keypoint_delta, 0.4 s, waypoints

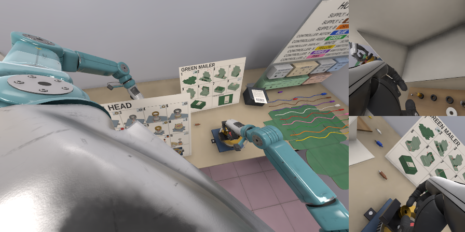R 274 573 246, 0 100 0, -24 0 97, 9, tips 14 31 106, 18 65 107, 6 44 68. L -201 568 415, 0 100 0, -75 0 66, 11, tips 17 -28 107, 18 -66 107, 6 -44 74. Base. Head 39 58. Camera 674, 0 85 53, 100 0 0

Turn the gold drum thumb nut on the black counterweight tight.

R502501499490499508507499492t506519490i502482490m500500496 L500500500497500503504500497t500500500i500500500m499500500 B500500500
